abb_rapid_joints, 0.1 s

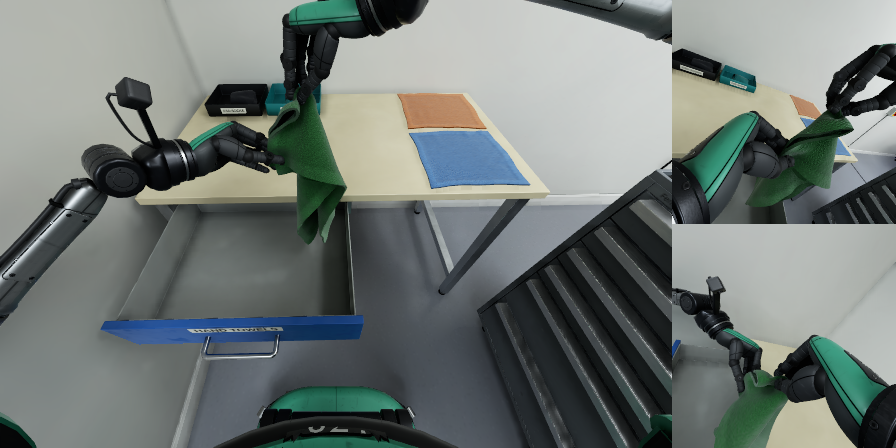R joints 112 36 -91 94 118 -41 -8, 521 60 1138, 2 38 -93, 44 83 34, 0, tips 14 38 125, 22 52 126, 3 52 126, -13 47 122, -28 49 109. L joints 20 52 -14 125 67 -41 65, 501 106 1040, 11 -90 -42, -99 -11 -3, 1, tips 15 -36 125, 22 -52 126, 4 -51 128, -12 -47 122, -28 -49 109. Torso joints 249. Base. Head 0 44. Camera 133 0 1296, 63 0 -78, 0 -100 0
T_ROB_R: MoveAbsJ [112.0,35.7,-90.9,93.6,118.2,-40.8,-8.0], vmax, fine, tool0;
T_ROB_R: g_MoveTo 0.0;
T_ROB_R: Set_thumb [14.1,38.2,124.5];
T_ROB_R: Set_index [21.9,52.1,126.2];
T_ROB_R: Set_middle [2.6,51.5,125.7];
T_ROB_R: Set_ring [-12.7,47.3,121.7];
T_ROB_R: Set_little [-27.7,48.8,109.2];
T_ROB_L: MoveAbsJ [20.2,51.9,-13.6,125.0,67.4,-41.1,65.3], vmax, fine, tool0;
T_ROB_L: g_MoveTo 0.9;
T_ROB_L: Set_thumb [14.5,-35.7,125.3];
T_ROB_L: Set_index [21.6,-51.8,126.1];
T_ROB_L: Set_middle [4.0,-51.3,127.6];
T_ROB_L: Set_ring [-12.3,-47.3,121.9];
T_ROB_L: Set_little [-28.0,-49.2,108.7];
Set_torso [249.2];
Set_base [0.0,0.0,0.0];
Set_head [0.1,44.0];

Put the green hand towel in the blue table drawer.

T_ROB_R: MoveAbsJ [116.3,36.6,-96.0,96.9,113.6,-36.3,4.6], vmax, fine, tool0;
T_ROB_R: Set_thumb [20.7,79.9,100.5];
T_ROB_R: Set_index [18.0,25.9,113.0];
T_ROB_R: Set_middle [4.6,40.5,119.4];
T_ROB_R: Set_ring [-12.5,47.0,121.1];
T_ROB_R: Set_little [-27.7,49.5,109.2];
T_ROB_L: MoveAbsJ [20.2,54.0,-12.3,125.8,67.5,-42.5,65.4], vmax, fine, tool0;
T_ROB_L: g_MoveTo 0.0;
T_ROB_L: Set_thumb [21.3,-81.2,99.7];
T_ROB_L: Set_index [18.4,-27.5,113.7];
T_ROB_L: Set_middle [5.3,-34.7,118.1];
T_ROB_L: Set_ring [-12.2,-47.7,121.8];
T_ROB_L: Set_little [-27.9,-49.1,108.7];
Set_base [-0.1,0.0,0.0];
Set_head [0.0,44.0];
